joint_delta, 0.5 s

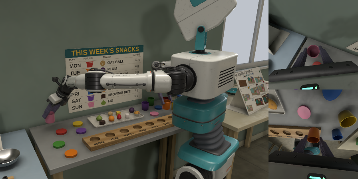R joints 79 46 -89 89 -64 99 -114, 364 -207 104, -56 23 -80, -38 -92 1, 51. L joints 88 42 -105 59 -111 46 -132, 730 417 101, 58 18 -79, 30 -95 0, 52. Torso joints 386. Base. Camera -425 1019 633, 63 -72 -30, -75 -66 2

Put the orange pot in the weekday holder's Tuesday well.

R494404510523520335766494 L557676477788385607695494 B500500500
